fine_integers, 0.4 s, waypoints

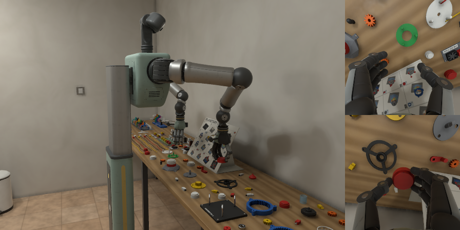R 426 -173 119, 0 0 -100, -26 97 0, 47, tips 0 -31 145, 23 26 146, 0 34 147, -23 26 146. L 355 271 119, -1 0 -100, 59 81 -1, 68, tips 0 44 145, 23 -41 147, 0 -42 147, -23 -42 147. Base. Camera -373 -1519 602, 35 92 -15, 94 -35 -1
42582,-17345,11850,4100,-31134,3,4722,0,-3093,14500,2303,2585,14596,0,3399,14729,-2303,2609,14600,35452,27067,11883,-9733,-29807,88,6805,0,4351,14525,2303,-4147,14672,0,-4225,14693,-2303,-4169,14674,0,0,0

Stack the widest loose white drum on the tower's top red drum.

36470,-9501,11778,4101,-31098,-57,3233,0,-2287,14297,2303,2577,14524,0,2502,14530,-2303,2425,14521,40998,33313,11862,-12944,-28594,-30,6808,0,4389,14525,2303,-4109,14686,0,-4151,14691,-2303,-4161,14677,-13,-6,0
